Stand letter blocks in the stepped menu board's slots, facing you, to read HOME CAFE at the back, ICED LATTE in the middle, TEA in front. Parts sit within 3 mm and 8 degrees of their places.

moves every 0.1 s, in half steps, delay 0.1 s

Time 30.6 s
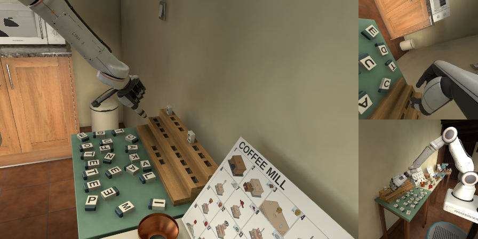C527 R470621499550583525457498590019t521538676i522596678m509562601r485559591l469555584e392494417

R410526449474496549500m500500503
R404530446472496555500m500500503
R406534446470496557500r500499501
R412540447468494563500
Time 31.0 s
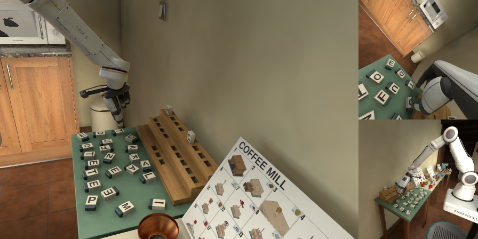C527 R448627488516598510455498589019t521538676i522596678m509561605r486558593l469555584e392494416

R420542453468494565500
R441540464470496561500
R465530479474496549500
R484520487479496537500
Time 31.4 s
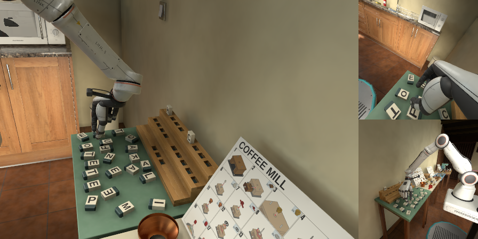C527 R431636478473596489452497588019t521538676i522596678m509561605r486557594l469555584e403503422

R494514494485498527500
hold
hold
R498498498500500500500
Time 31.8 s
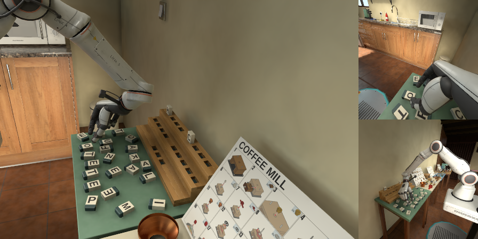C527 R429638477458589480451497587019t521538676i522596678m509561605r486557594l469555584e411514426

hold
R498502500
R494516498
R490532496
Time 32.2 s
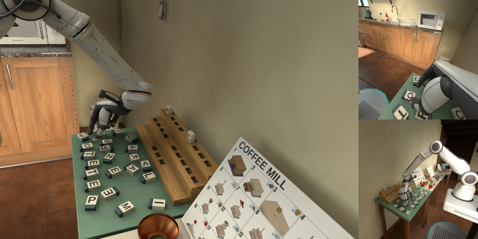C527 R429639477458589480451497587019t521538676i522596678m509561605r486557594l469555584e411514426

R492536496
R496532498502500500500
R498524498
R500516496
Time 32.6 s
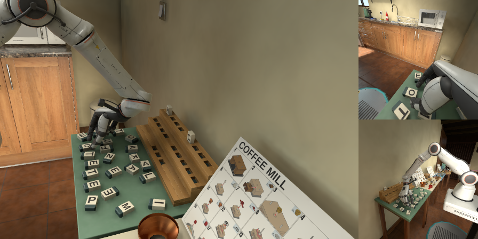C527 R428646477458588480451496587019t521538676i522596678m509561605r486557594l469555584e413518428

R500506498
hold
R498498498
hold
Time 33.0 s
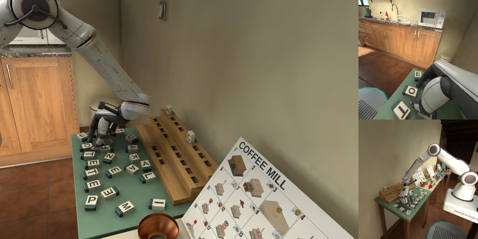C527 R428648477458589480451496587019t521538676i522596678m509561605r486557594l469555584e414519428

Rt500502500i500497500
Rt500504500i500495500
hold
Rt500504500i500495500
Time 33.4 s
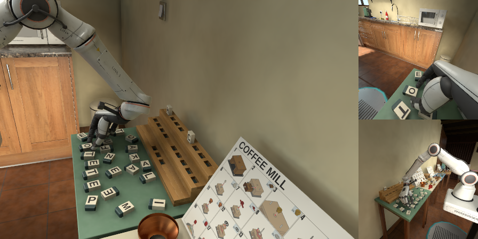C527 R428648477458589480451496587015t522540676i522593678m509561605r486557594l469555584e414519428

Rt500503500i500495500
Rt500499500i500497500
Rt500502499i500496498m500500499
Rt500506498i500493497m500500496r500500496l501501497
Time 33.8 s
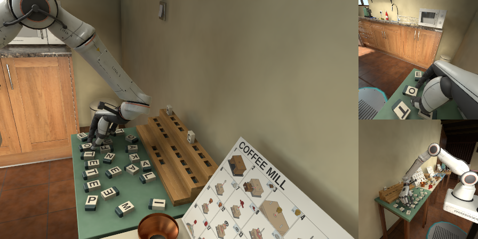C527 R428648477458589480451496587013t522541677i522590679m509561605r486557594l469555584e414519428

R500496498t501511497i501491497m500499495l501501496
R504484500500500498500m500500495r500500496
R510470502502500494500m500500495r500500496l501501496
R524456507509502484500m500500495r500501496
